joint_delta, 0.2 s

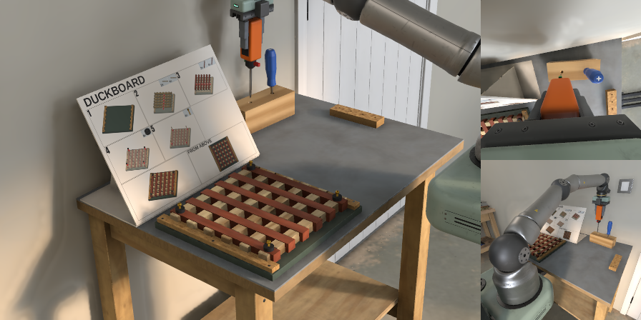R joints -15 65 -59 41 52 88 -13, 751 -27 245, 5 1 -100, -10 -100 -1, 42. Torso joints 563. Base. Camera -463 1446 897, 58 -67 -46, -77 -64 -4

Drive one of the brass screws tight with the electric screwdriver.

R413439484631474472479490 B500500500
